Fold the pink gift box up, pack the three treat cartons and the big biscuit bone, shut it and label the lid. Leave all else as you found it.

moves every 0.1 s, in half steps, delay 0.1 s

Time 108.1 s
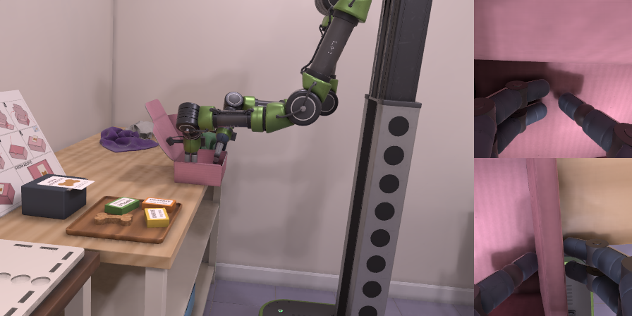C513 R487595651479598496505505600019t500480644i512516645m488517645e584532678 L469595615503597523505477597008t500514646i512488646m488488647e549528572

Rt500514495i500493498m500494498
Rt500515495i500493498m500493498
R497504503t500515495i500492498m500492498
R497510503t500516494i500491497m500492497
R497518503t500516494i500490497m500490497
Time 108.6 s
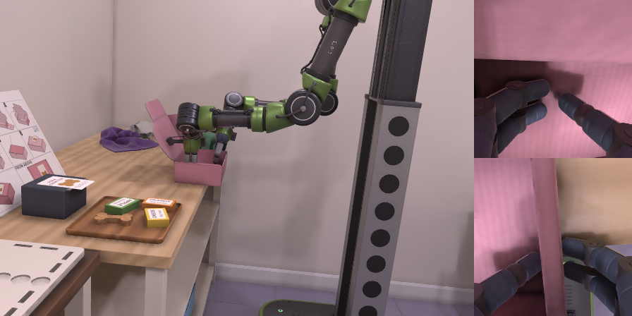C513 R487595651479598496505505600013t500484643i512515645m488515645e584532678 L469595615503597523505477597008t500514646i512488646m488488647e549528572

R497526503t500515494i500489496m500490497 Li500480506
R497530503t500515494i500489496m500489497
R499530501i500488496m500489496
Rt500515494m500488496
hold
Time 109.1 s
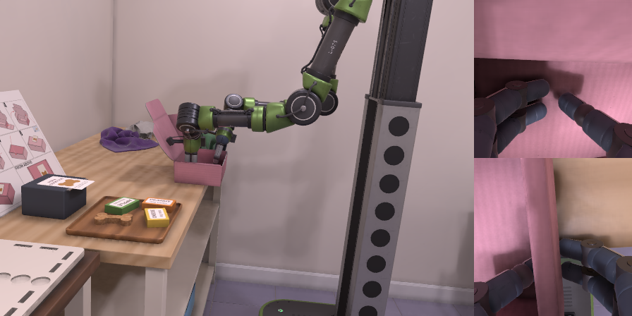C513 R486597652479598496505505600004t500491640i512512644m488512644e584532678 L469595615503597523505477597009t500514646i512488646m488488647e549528572

R500520500501498499500t500513495i500487496m500488496
hold
Rt500514494i500486495m500486495 Lm500481505
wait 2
R500528500 Li500480506
R500536500
hold
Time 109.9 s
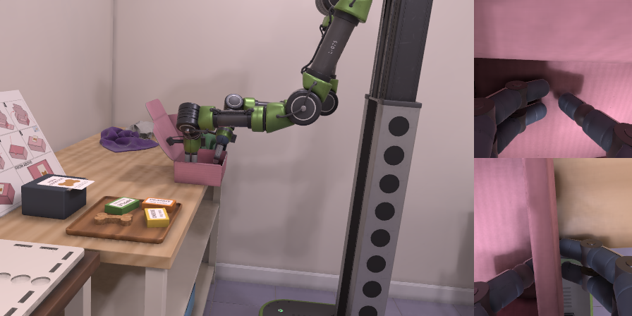C513 R486597652478598496505505600004t500491640i512512644m488512644e584532678 L469595615503597523505477597009t500514646i512488646m488488647e549528572

R500536500
hold
hold
Li500479506
hold
Lm500482505
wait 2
R499536499508500497500
R499534499517500496500
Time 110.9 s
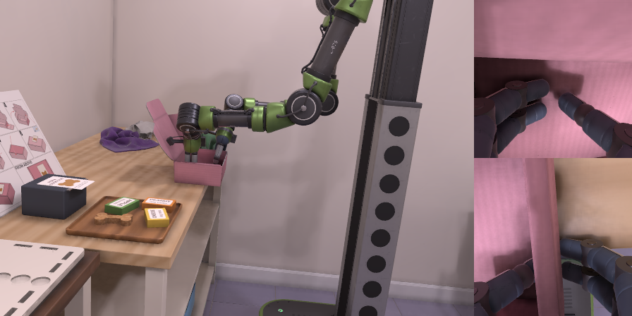C513 R486597652478597496505505600004t500491640i512512644m488512644e584532678 L469595615503597523505477597009t500514646i512488646m488488647e549528572

R500534497525500496500
R498534496528500496500
R500534497531500496500
R500534497528500496500
R499532499521500497500
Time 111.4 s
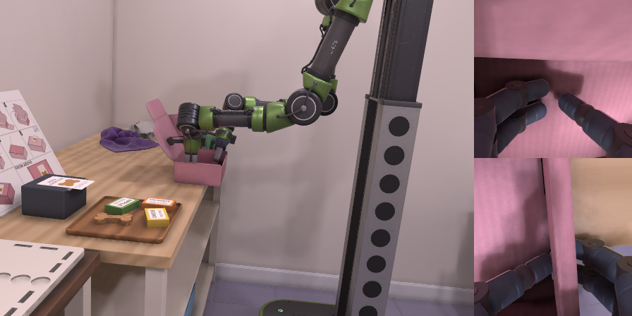C513 R486597651479597511505490599003t500493638i512514645m488513645e583532678 L469595615503597523505477597009t500514646i512488646m488488647e549528572

hold
R500532503
R500532503503498497500
Lm500483505
hold
hold
